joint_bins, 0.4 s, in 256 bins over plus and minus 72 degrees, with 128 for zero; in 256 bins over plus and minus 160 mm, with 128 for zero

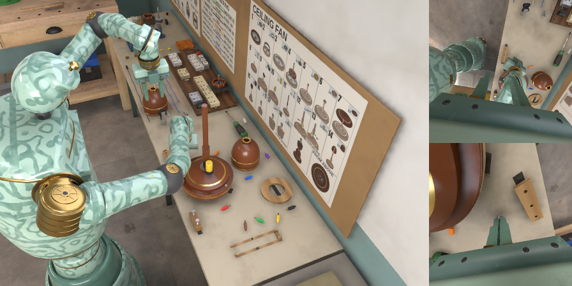R joints 75 -12 -89 57 89 -76 22, 492 169 30, 10 29 -95, -93 35 1, 2. L joints 124 43 -90 114 157 -123 24, 402 176 342, -1 2 -100, 100 -3 -1, 42. Torso joints 313. Base. Camera 212 -854 1103, 27 67 -70, 93 -38 -1

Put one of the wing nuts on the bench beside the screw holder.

127 128 128 126 127 129 127 0 128 128 128 128 128 128 128 98 128 128 128 128
